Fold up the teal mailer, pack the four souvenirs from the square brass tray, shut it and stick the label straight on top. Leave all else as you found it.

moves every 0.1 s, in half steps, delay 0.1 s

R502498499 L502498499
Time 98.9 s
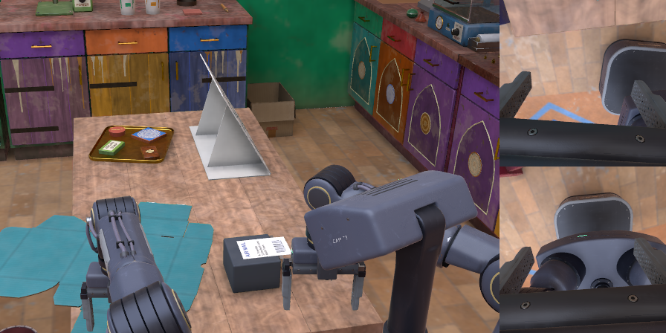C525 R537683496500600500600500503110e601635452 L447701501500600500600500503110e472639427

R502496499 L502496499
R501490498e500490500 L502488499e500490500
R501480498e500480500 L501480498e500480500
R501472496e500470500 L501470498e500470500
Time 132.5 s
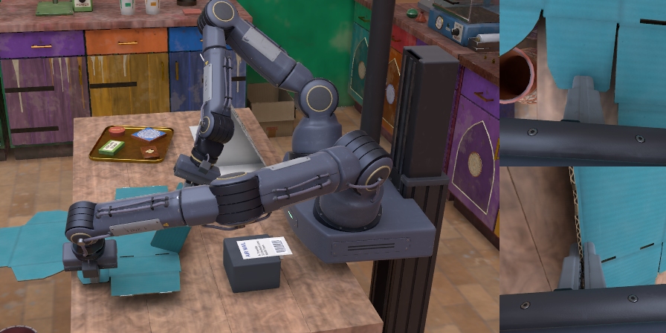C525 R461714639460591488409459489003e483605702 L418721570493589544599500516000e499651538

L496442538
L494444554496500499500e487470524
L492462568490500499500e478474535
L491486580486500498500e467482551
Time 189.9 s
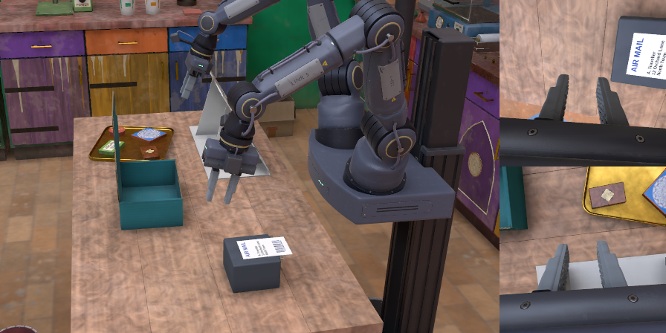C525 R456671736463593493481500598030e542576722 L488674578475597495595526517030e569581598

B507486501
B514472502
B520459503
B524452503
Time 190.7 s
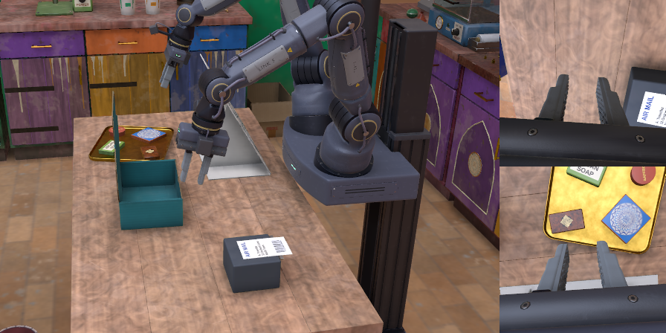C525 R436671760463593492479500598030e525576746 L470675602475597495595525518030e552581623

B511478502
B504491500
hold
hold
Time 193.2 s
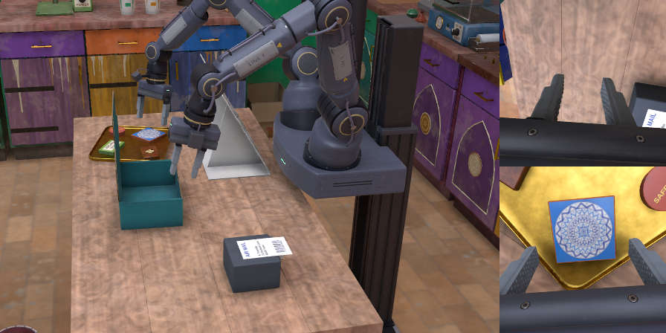C525 R424712783488598483418500558098e483600773 L466674608474596494595526519040e547580632

hold
L501498498
hold
L502498501
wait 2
R497518497
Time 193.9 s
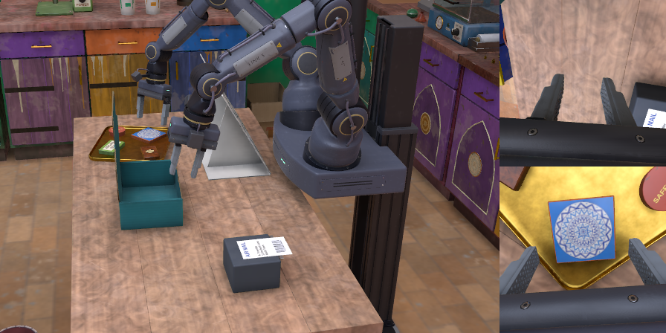C525 R423712783488598483418500558098e483600773 L466674608474596494595526519040e547580632

R492536492
R492546490
R494544490
R496538493
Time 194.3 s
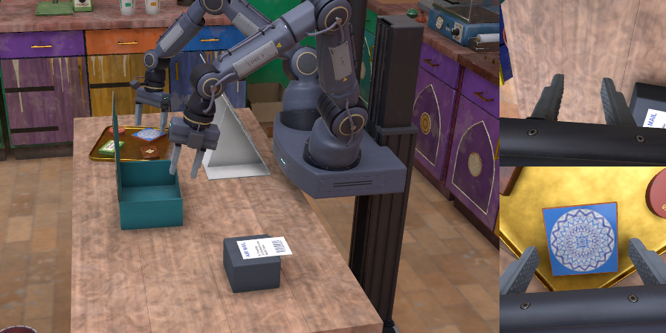C525 R422720781488598483418501558098e479604773 L465674608474596494595526519040e547580632

R497528495500500500478
R500514500
hold
hold
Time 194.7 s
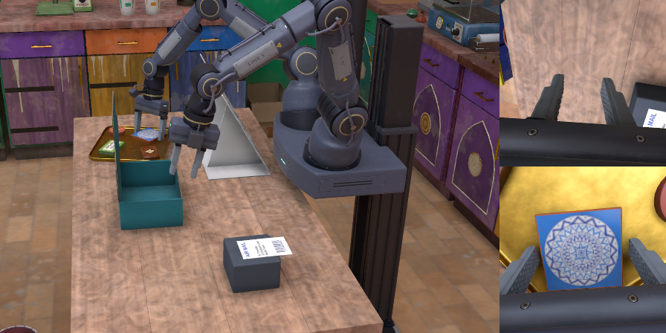C525 R421725780488598483418500558095e477609773 L466674608474596494595526519040e547580632

hold
hold
R502494499
R502470499e509484488
R501440496
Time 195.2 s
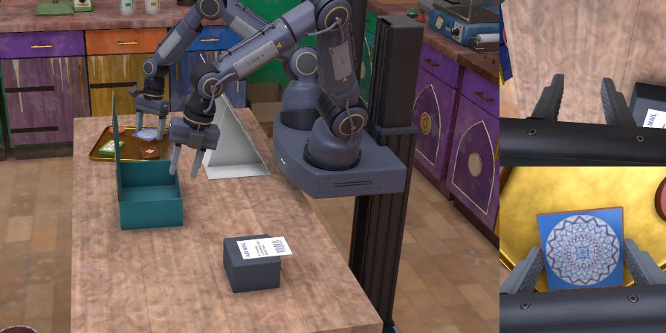C525 R421725780488598483418501558085e477608773 L465674608474597494595526519040e547580632

R505420472502510501500
R514420442502520501500
R518440410500528500500
R521464394500534500500e537470417
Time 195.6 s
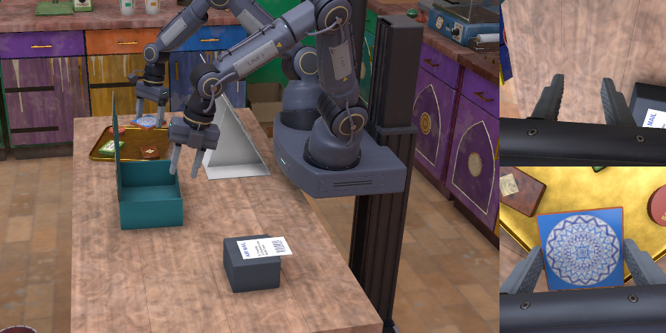C525 R422711774487598484423500563085e484599766 L466674608474597494595526519040e547580632

R523478386500536500500e536480406
R526478383500536500500e541486403
R525478385498534499500e544492408
R525478386498530499500e545498411
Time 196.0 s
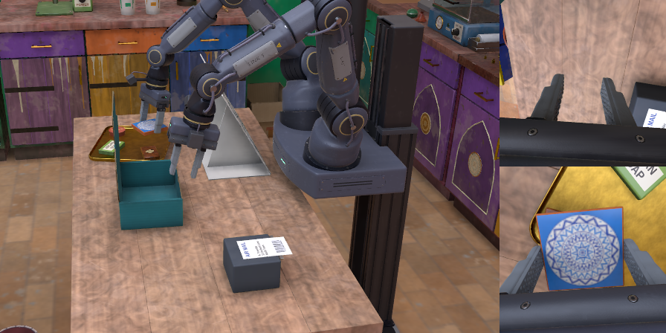C525 R427704748483598489444500583085e492593748 L466674608474597494595526519040e547580632

R523478386500524500500e548502414
R524478388500518500500e549506418
R524478388500516500500
R523478386499516502500
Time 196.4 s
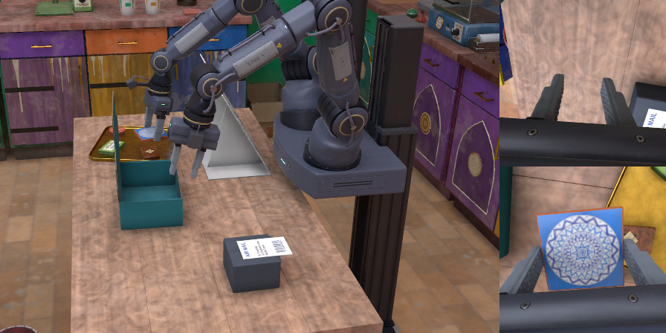C525 R432700723482598492459500591085e503593729 L466674608474596494595526519040e547580632

R524478388499516502500
R520480389498518499500
R509486384498518499500e530544434
R494496384500516500500e513560435
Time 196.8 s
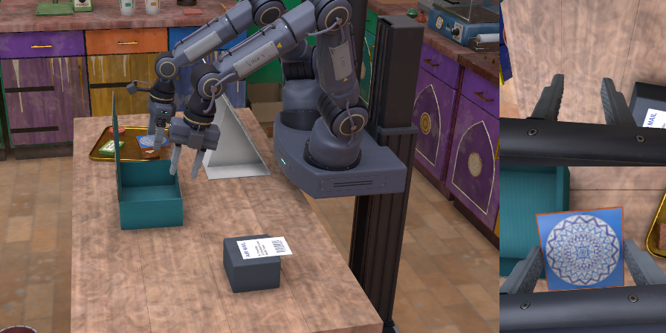C525 R436696698480598494471500596085e513597714 L466674608474596494595526519040e547580632

R478506388500514500500e492570446
R469516398498514501500e474576458
R471532430498510501500
R479542461
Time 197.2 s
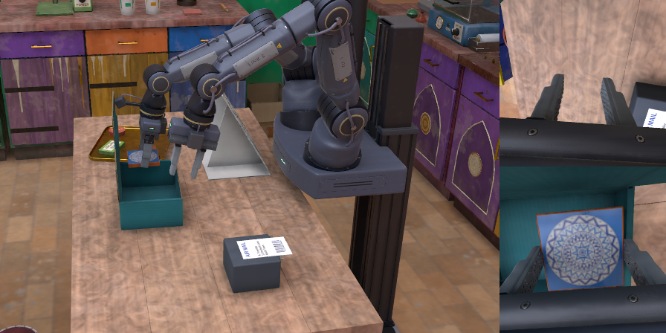C525 R431699675480598497481499598085e513612702 L466675608474596495595526519040e547580632

R487530486498502499500
hold
hold
hold
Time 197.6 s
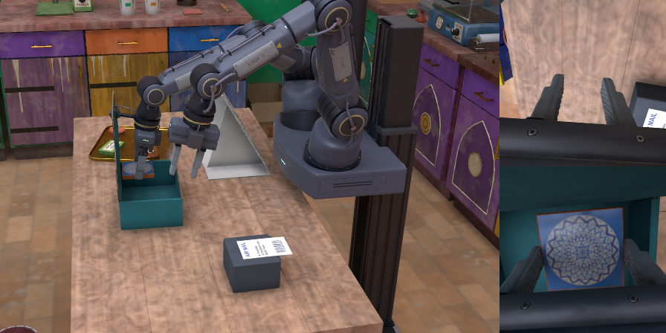C525 R429704671480598497483500598085e509619700 L466674608474596495595526519040e547581632

hold
hold
R501498504
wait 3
R501518502499502502500
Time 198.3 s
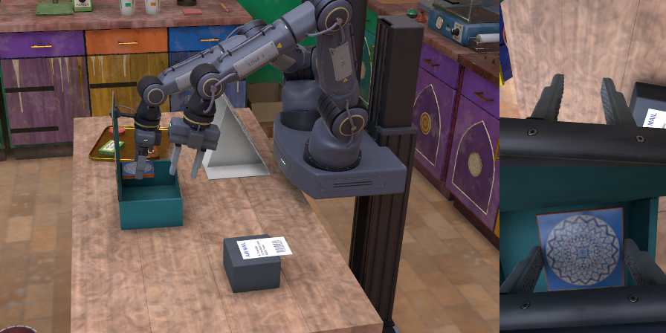C525 R429704672480598496483500598085e509619700 L466674608474596495595526519040e547581632

R499540502
R499562502
R499568502
R501564502
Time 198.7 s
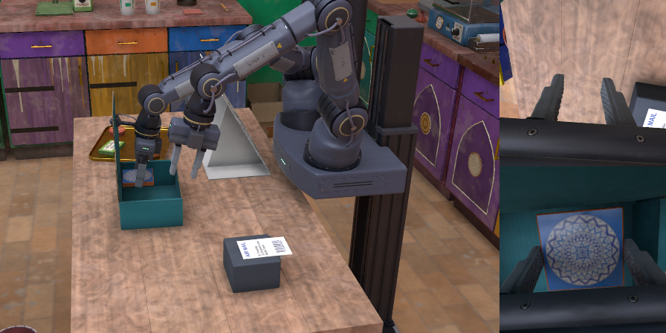C525 R429712672479598497483500599085e508623699 L466674608474596495595526519040e547581632

R501550502
R501534502e494528492
R501522502500500500510
R504510501500500500506
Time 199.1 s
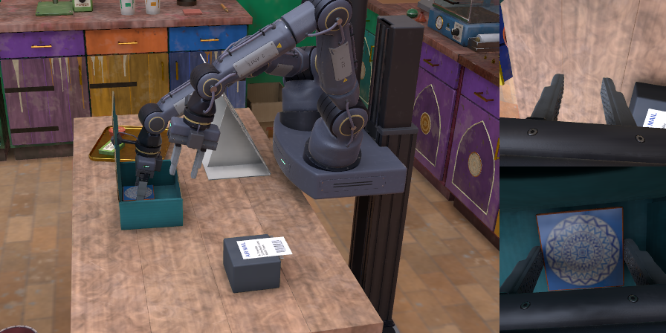C525 R428724672479598497484500599085e506629697 L466674608474596495595526519040e547581632

hold
hold
hold
hold
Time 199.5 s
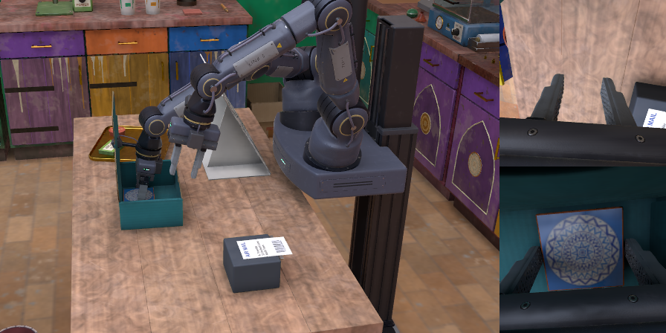C525 R429725672480598497484500599091e506630697 L466674608474596495595526519040e547581632

R501494502
R507468504
R515438504
R525410507
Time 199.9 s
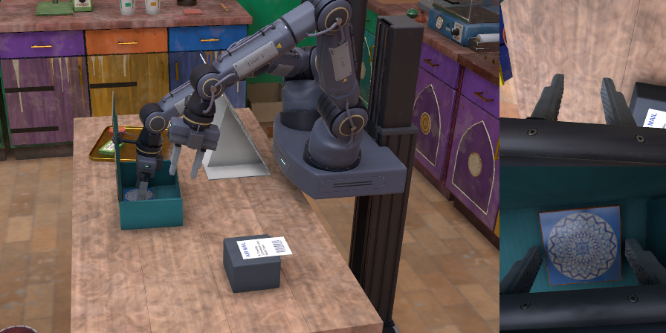C525 R429721672479598497484500599091e507628697 L465675608474597495595526519040e547581632

R530398512500500500507
R516410540e528436520
R499432572e511444528
R482466599501502498500
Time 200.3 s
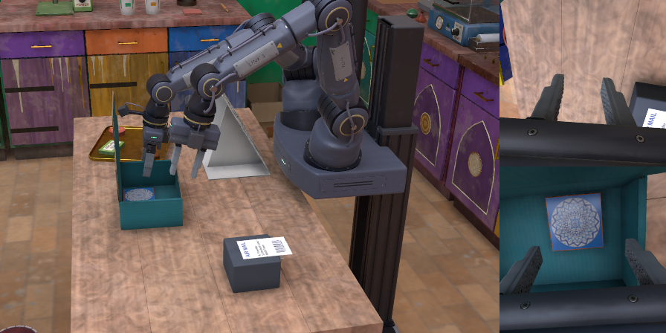C525 R433702677479598497483500599097e514614700 L466674608474596495595526519040e547580632

R470488610
R463500614500502500500
R462502616e457482544
R463502614500506500500
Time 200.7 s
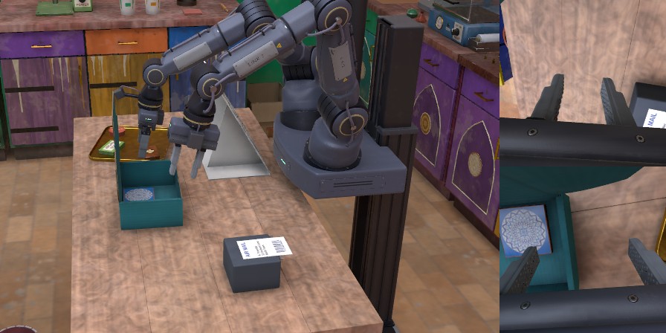C525 R427700700480598497485500599098e509605710 L465674608474597495595526519040e547580632

R461504614500512500500
R455510612500524500500
R449516611502534501500
R447520604502538501500e446538523
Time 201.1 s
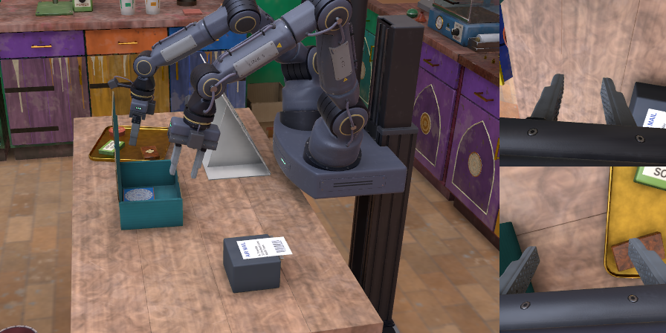C525 R417701724480598499497500600098e499604719 L466674608474596495595526519040e547580632

R441520602500538500500e443544526
R436518599499530502500e436546537
R435520594499522502500e436548545
R450532569499514502500e448546540
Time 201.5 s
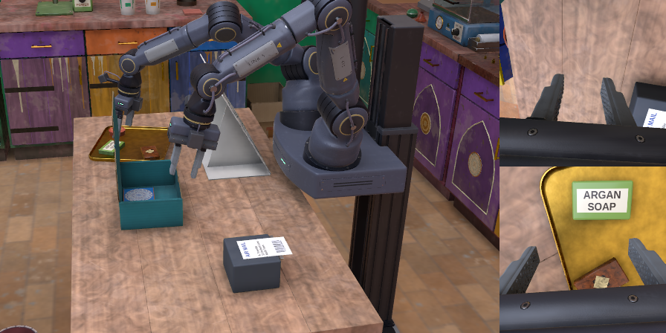C525 R406705743480598504520500598098e486612726 L466674608474596495595526519040e547580632

R468540541500508500500e462544527
R485528517
hold
hold
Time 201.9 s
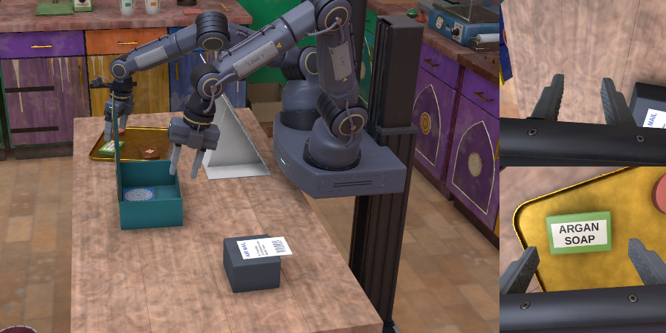C525 R398712753481598505527500596098e478621732 L466674608474596494595526519040e547580632

hold
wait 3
R502498499
hold
hold
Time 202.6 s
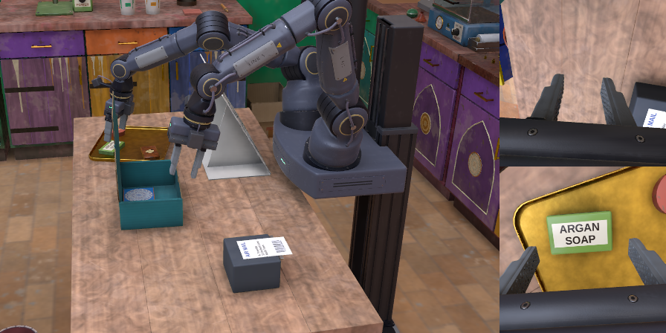C525 R398712753480598505526500596098e478620732 L466674608474596494595526519040e547580632

hold
R497518503
R491538504
R489548503
